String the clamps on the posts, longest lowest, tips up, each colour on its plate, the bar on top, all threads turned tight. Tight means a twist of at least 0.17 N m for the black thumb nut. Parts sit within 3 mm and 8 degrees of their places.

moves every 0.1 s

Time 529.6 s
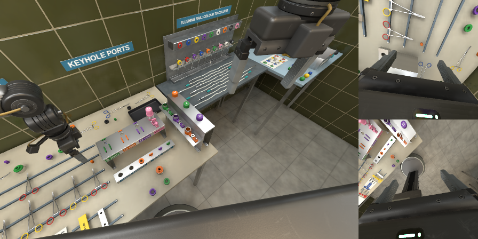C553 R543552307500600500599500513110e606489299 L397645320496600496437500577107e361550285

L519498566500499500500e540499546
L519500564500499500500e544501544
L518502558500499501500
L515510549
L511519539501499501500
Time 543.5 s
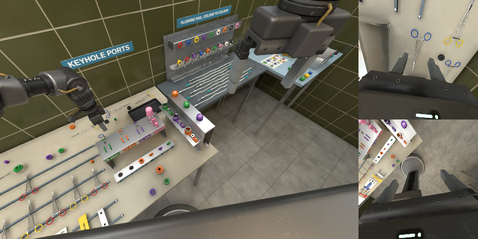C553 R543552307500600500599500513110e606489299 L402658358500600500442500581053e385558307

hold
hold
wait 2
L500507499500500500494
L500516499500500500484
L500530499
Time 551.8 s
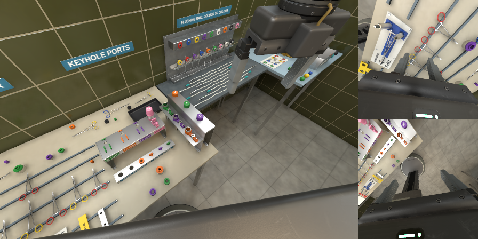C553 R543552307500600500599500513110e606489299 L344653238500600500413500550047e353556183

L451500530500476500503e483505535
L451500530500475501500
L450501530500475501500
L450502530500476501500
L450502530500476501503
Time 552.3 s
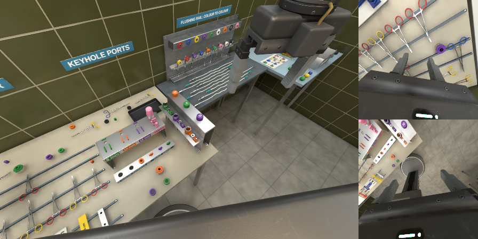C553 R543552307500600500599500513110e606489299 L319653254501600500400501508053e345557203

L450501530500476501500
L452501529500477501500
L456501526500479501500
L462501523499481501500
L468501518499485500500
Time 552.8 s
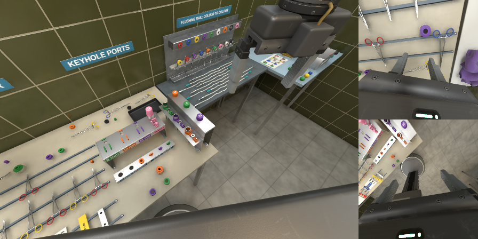C553 R543552307500600500599500513110e606489299 L296654268501600500404501470053e342560231

L476501514500489501503
L483501508500492501500
L489500505500495501500
Le502502511
hold
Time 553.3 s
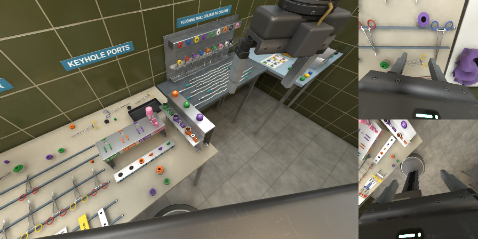C553 R543552307500600500599500513110e606489299 L290654271500600500408500461056e344564247

hold
hold
hold
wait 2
B504500505
B516500519
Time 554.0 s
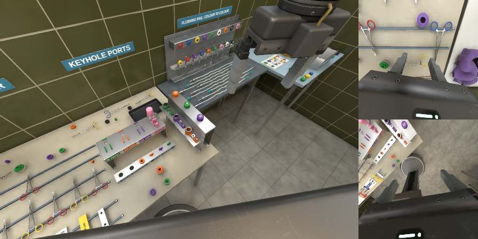C553 R543552307500600501599500513110e606489298 L290654272500600500408500461056e344564248

L499500500 B530501537
B540502550
R496502508 L497504504 B543502552
B538502545
L500500498500499500500 B525501530
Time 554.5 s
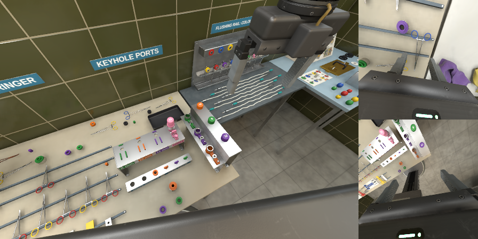C553 R543552307500600499599500513110e608488294 L290655270500600499408500461056e345564245

L502497495 B509500511
L504495496
hold
R503500499
hold
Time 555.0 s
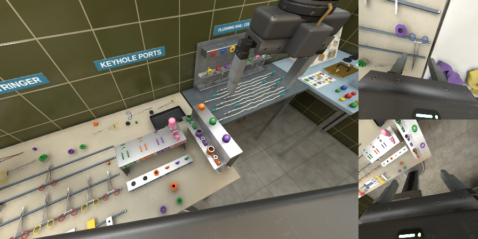C553 R543552307500600501599500513110e605489300 L290653271500600500408500460056e343564248

hold
hold
hold
hold
hold
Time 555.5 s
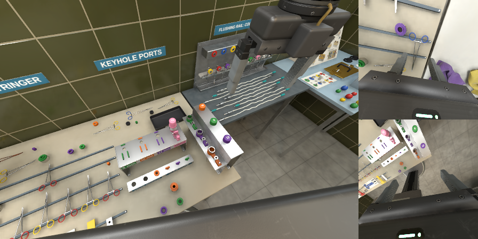C553 R543552307500600500599500513110e606489299 L290654271500600500408500460056e344564248

L500505504
L500510506
L501510506
L501507504500501500500
hold
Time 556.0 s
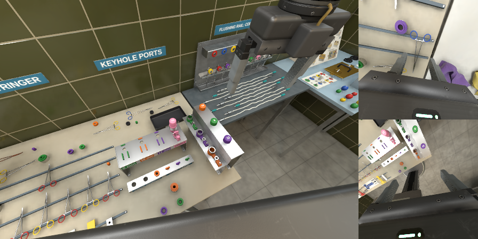C553 R543552307500600500599500513110e606489299 L291658273500600500408500461056e345567250

L501501501
hold
hold
hold
L500506500500499500493
L500514500500498500483
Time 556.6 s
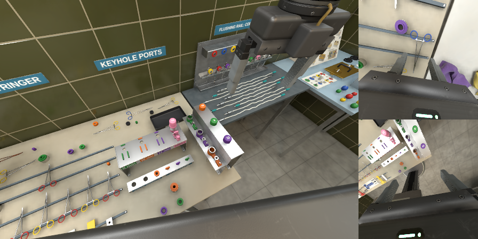C553 R543552307500600500599500513110e606489299 L290658273500600500408500461056e345568251

L500526499500498500500
L500535500500498500500
L499537500
L500532500
L500521500
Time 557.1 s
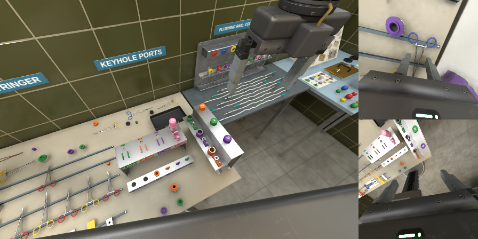C553 R543552307500600500599500513110e606489299 L291674273501600500409500458039e351583258

L500513500
L500505499
hold
hold
hold
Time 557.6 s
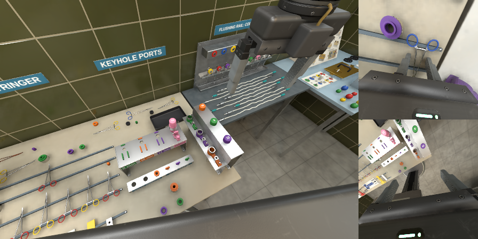C553 R543552307500600500599500513110e606489299 L290678273500600500409500458039e352586259

L500500500500500500478
hold
hold
hold
hold
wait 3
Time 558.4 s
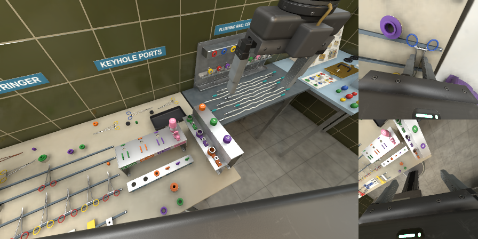C553 R543552307500600500599500513110e606489299 L290678273500600500409500458020e352586259

L500493500
L500483500
L501467500e485464487
L505455497500502500500e479451469
L515452491500507499500e478451448
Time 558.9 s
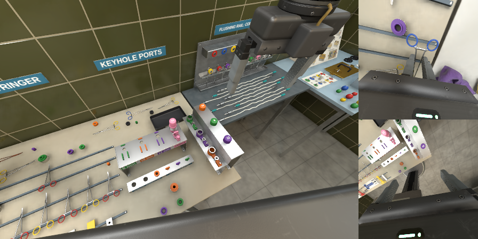C553 R543552307500600500599500513110e606489298 L291664272500600500408500460020e347573252

L523456486500512499500e484461436
L531466482500518500500
L540482478500523500500
L547495474500525499500
L551500472500526499500
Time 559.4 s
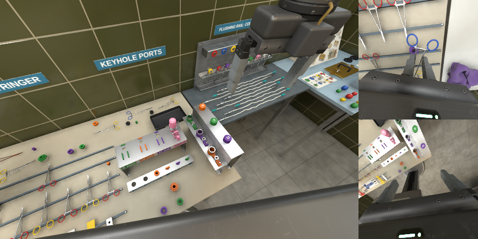C553 R543552307500600500599500513110e606489299 L310652262499600500400499495020e342558220

L551502472500527499500
L551503471500527499500
L551503471500527498500
L552503471500528498500
L552503471500527499500
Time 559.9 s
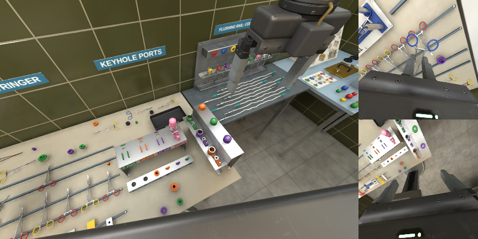C553 R543552307500600500599500513110e606489299 L333653249499600500408499538020e346551199

L552502471500527499500
L551502471500527499500
L550502472500527499500
L547502473500525499500e509492483
L542501476499522499500e507496486
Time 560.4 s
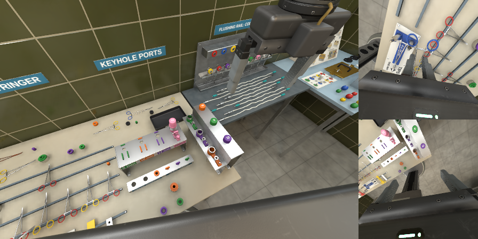C553 R543552307500600500599500513110e606489299 L358654234500600500436499577020e351545188

L535501480500519500500e506497489
L529501484500516500500e505498491
L520500488500511499500e504499494
L514500493500507499500e502499497
L507500496500504500500e501500498
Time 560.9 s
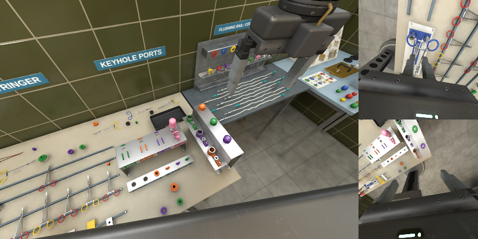C553 R543552307500600500599500513110e606489299 L372655226500600500457500590020e353544183

L503500498
hold
hold
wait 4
L500507499
L500515499500499500500
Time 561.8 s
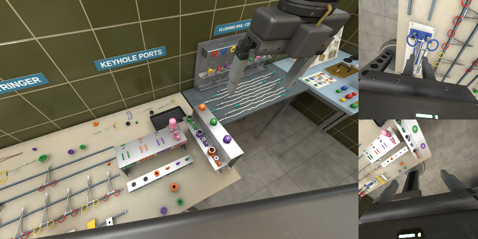C553 R543552307500600500599500513110e606489299 L372655226500600500458500591020e353545183

L500527500
L500535501
L500536500
L500531500e487514529
L500521500e490507525
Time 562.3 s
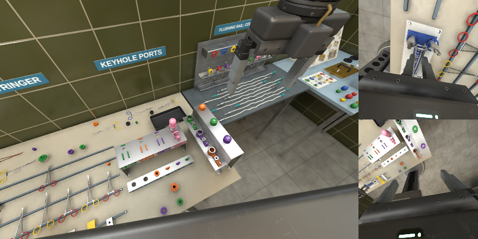C553 R543552307500600500599500513110e606489299 L372672226500600500457500590020e348552194

L501513500e494505516
Le497503508
L500501500500500500511
hold
L500500500
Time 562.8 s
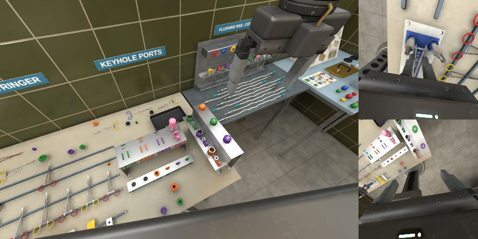C553 R543552307500600500599500513110e606489299 L372675226500600500457500590030e346553199

hold
hold
hold
L501493499
L500484500500500500507e504488491
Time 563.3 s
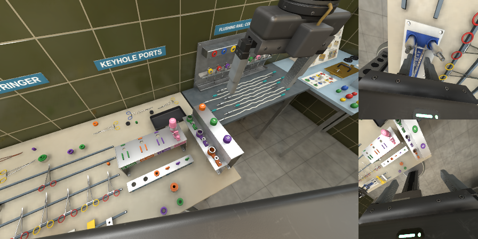C553 R543552307500600500599500513110e606489299 L372674226500600500457500590031e346553198

L500469500e508479482
L501458503500499500513
L503454516
L505461531500498500503
L505475548499497500500
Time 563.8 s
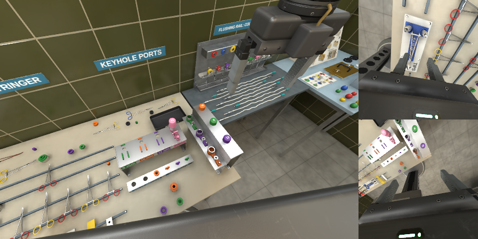C553 R543552307500600500599500513110e605489299 L373653234500600500455500589048e349543193

L506491560499496500503
L507500569500495500500
L508502570500495500504
L509501569500495500500
L510500570500495500503
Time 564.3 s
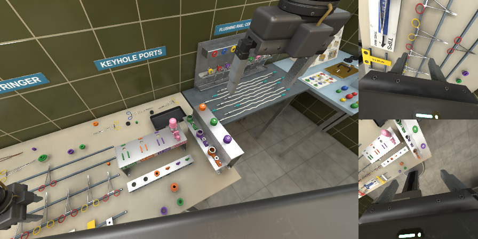C553 R543552307500600500599500513110e606489299 L377653265500600500449500586055e342559223

L509501569500496500500e504526566
L509501571500496500503e508515568
L509501571500495500500e512502568
L509501570500495501504e516491568
L508501569501495501500e520487564
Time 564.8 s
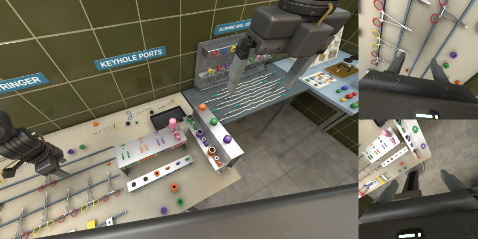C553 R543552307500600500599500513110e606489299 L383654305500600499441501581065e347565257

L508500569501496501503e524487560
L508500569501496500500e528491557
L508500568501496500500e531496553
L507501561500495500500e532501547
L507501553500496500504e531502539
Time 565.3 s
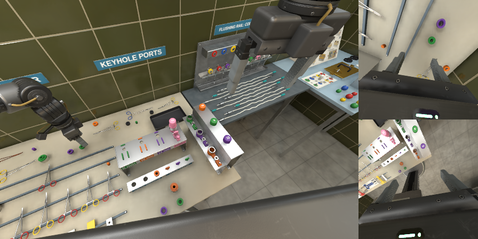C553 R543552307500600500599500513110e606489299 L386654336500600499435501576068e362561286

L506501542501497500500e527501533
L505501532501498500500e522502523
L503501522
L501501513
L500501506
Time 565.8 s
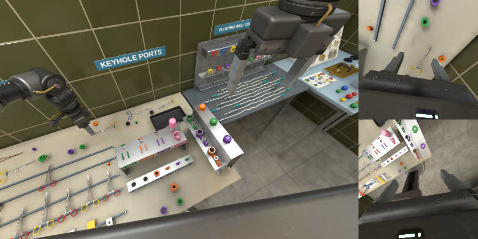C553 R543552307500600500599500513110e606489299 L388654351500600500433500574072e372562298

hold
L500500500
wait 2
B500500496
B500500483
B500500465
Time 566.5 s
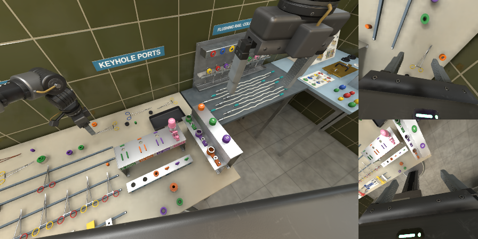C553 R543552307500600500599500513110e606489299 L389654352501600500433500574072e373562298

L503499501 B500500450
R504500500 B500500440
B500500436
R502500499 B500500438
B500500448
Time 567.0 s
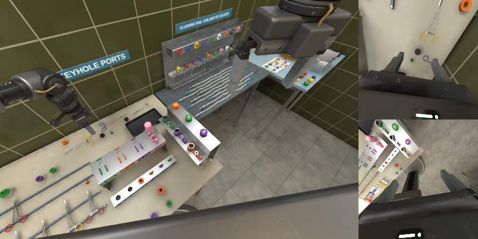C553 R543552307500600500599500513110e605489298 L389654352500600500433500574072e373562298

B500500461
B500500478
R497500500 L498501499
L497501499500499500500
hold
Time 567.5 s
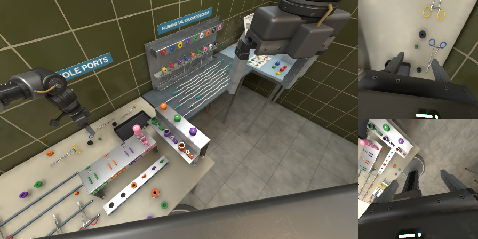C553 R543552307500600500599500513110e606489299 L388654352500600500432500574072e373562298

hold
hold
hold
L498502506
L494504514
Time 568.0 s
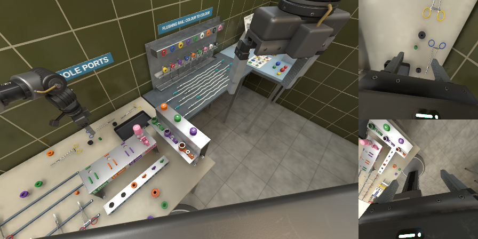C553 R543552307500600500599500513110e606489299 L388654352500600500432500573072e373563299

L492507522500499500500
L491507526
L493505521
L495503514
hold
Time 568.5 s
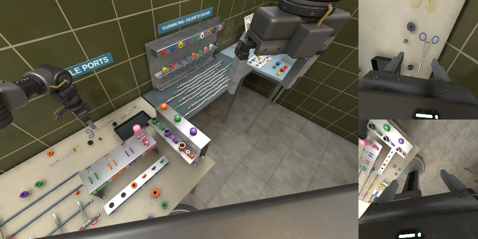C553 R543552307500600500599500513110e606489298 L384657363500600500431501573072e384565306

hold
L499500500
hold
hold
L500507500
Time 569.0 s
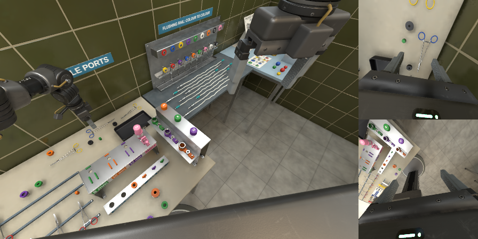C553 R543552307500600500599500513110e606489299 L384658364500600500431500573072e385566307

L498516501
L497530501
L496539502500500501500
L497541502
L499535502
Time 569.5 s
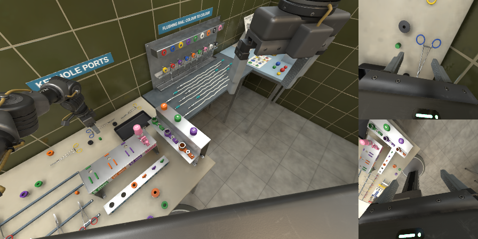C553 R543552307500600500599500513110e606489299 L383671364500600500432500573072e394577310

L500524501
L500514500
L500506500
hold
L500501500
